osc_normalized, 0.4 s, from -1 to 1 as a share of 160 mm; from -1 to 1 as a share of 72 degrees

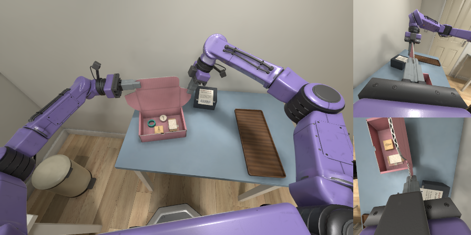R 611 -141 174, 1 36 -93, 100 -1 0, 2. L 612 83 238, -1 -100 -1, -100 1 -1, 2. Base. Head -8 53. Camera 123 -10 633, 60 -8 -80, -14 -99 0

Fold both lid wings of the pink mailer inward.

[0.000, 0.000, 0.000, 0.000, 0.000, 0.000, 0.99, -0.097, 0.004, -0.036, -0.005, -0.386, -0.005, 1.00, 0.000, 0.000, 0.000, 0.000, 0.000]
